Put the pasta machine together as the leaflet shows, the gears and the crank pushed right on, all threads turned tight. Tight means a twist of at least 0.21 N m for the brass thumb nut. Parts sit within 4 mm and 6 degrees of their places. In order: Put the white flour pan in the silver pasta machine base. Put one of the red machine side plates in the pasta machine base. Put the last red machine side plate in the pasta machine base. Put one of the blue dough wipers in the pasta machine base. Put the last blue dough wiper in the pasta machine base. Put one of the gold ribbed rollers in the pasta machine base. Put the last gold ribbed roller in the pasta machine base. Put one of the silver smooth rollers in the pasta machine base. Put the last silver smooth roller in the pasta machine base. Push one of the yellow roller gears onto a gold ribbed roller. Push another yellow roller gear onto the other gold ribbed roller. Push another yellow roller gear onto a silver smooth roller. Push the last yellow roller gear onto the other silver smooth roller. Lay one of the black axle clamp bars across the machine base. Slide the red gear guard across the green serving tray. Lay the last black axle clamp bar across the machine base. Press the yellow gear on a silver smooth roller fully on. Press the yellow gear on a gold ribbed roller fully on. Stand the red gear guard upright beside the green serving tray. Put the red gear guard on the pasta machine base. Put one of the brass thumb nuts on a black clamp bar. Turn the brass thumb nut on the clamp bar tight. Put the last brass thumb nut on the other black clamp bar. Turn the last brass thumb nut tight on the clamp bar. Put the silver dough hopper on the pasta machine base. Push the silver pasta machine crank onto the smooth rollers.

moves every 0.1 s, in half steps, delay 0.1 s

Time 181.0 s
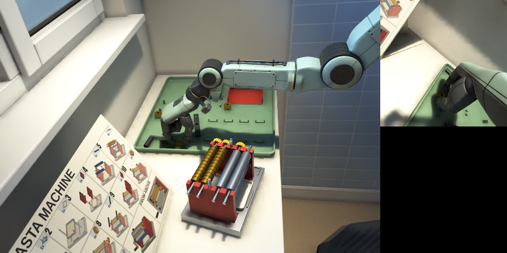C536 R470671469500600500401500513007t519538648i521576650m508552581r487548573e584609451

R500458500m500500496r500501497
R500470500
R500484500m500501497r500501498
hold
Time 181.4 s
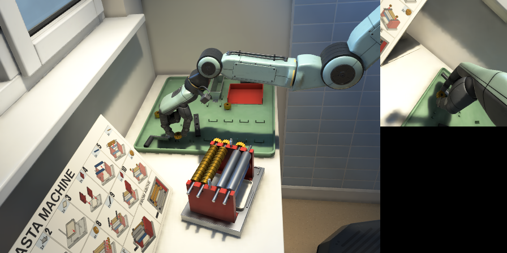C536 R470663469500600500401500513007t520538648i521576650m508552577r487549569e584609451

Rm500502499r500502498
hold
hold
R505498498494504498500
R513496495488508497500
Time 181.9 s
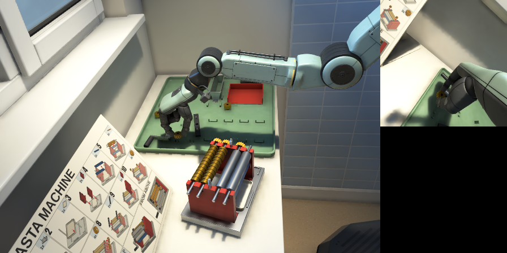C536 R470663469500600500401500513008t520538648i521576650m508554576r487551567e584609451

R529494488478514495500
R541490484469522492500
R547488480461528489500
R552490478455530488500
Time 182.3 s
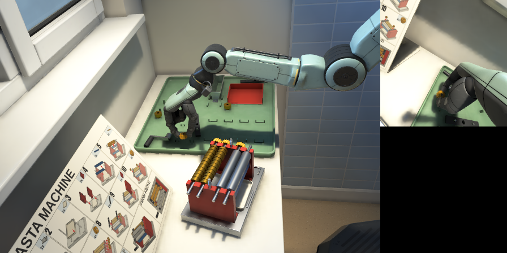C536 R475662466503599484403507523008t520538648i521576650m508554576r487552567e587611452

R555490477455530488500
R557490478455530488500
R556490475455530488500
R556492475455530488500
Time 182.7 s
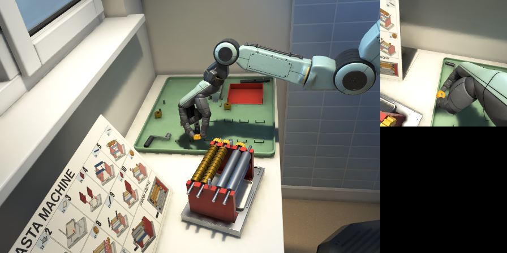C536 R487659459504588452412525539008t520538648i521576650m508554576r487552567e596616453

R556492475453528487500
R557492476453528487500
R558492474455530488500
R559494472455530488500
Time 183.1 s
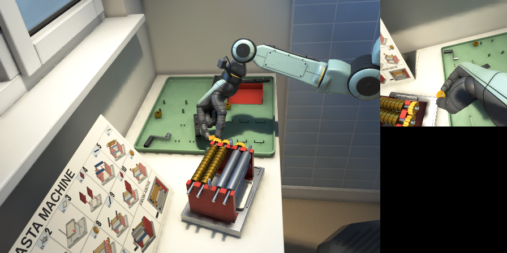C536 R500656452496566425425547546008t520538648i521576650m508554576r487552567e606621452

R559494472455530488500
R559494472455528488500
R560494470455528488500
R558494470455528488500
